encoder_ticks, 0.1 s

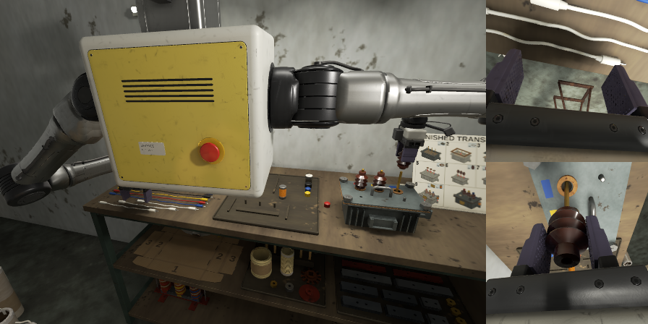R joints 77 83 -89 95 88 -79 -77, 432 -567 250, 0 0 -100, -100 2 0, 42. L joints -18 53 -3 115 49 -86 21, 311 441 61, 0 0 -100, 0 -100 0, 94. Torso joints 463. Base. Camera -451 -207 573, 90 22 -38, 22 -97 -4
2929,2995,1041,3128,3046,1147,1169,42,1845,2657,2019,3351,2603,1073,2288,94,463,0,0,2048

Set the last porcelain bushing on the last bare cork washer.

2926,2994,1040,3128,3045,1150,1170,32,1845,2657,2019,3351,2603,1073,2288,94,463,0,0,2048
